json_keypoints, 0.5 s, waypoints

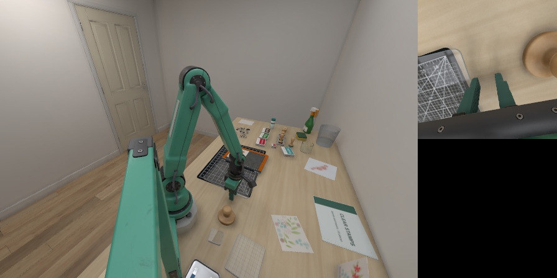R 264 9 27, 0 0 -100, -76 -65 0, 27. Camera 7 -433 613, 26 83 -49, 96 -30 0
{"arm": {"points": [264.1, 8.7, 147.1, 282.2, 23.9, 27.1, 246.4, -6.5, 27.1]}}

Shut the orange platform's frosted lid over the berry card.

{"arm": {"points": [272.6, 15.4, 136.2, 290.2, 30.6, 16.2, 254.4, 0.2, 16.3]}}
